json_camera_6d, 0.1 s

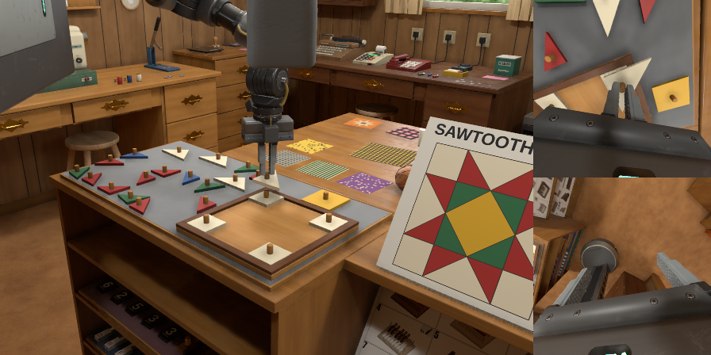R 3 -68 213, 0 93 37, 3 37 -93, 110. L 1 -20 1184, 0 93 37, 98 -7 20, 10. Base. Camera 1318, 0 -93 -37
{"right": {"position": [0.003, -0.068, 0.213], "rotation": [1.000, -0.006, 0.025, 0.025, 0.371, -0.928], "gripper": 0.110}, "left": {"position": [0.001, -0.020, 1.184], "rotation": [-0.212, -0.362, 0.908, 0.977, -0.074, 0.198], "gripper": 0.010}, "base": [0.000, 0.000, 0.000]}

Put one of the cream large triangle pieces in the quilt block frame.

{"right": {"position": [0.003, -0.068, 0.212], "rotation": [1.000, -0.006, 0.025, 0.026, 0.372, -0.928], "gripper": 0.110}, "left": {"position": [0.018, -0.013, 1.166], "rotation": [-0.385, -0.343, 0.857, 0.923, -0.139, 0.360], "gripper": 0.000}, "base": [0.000, 0.000, 0.000]}
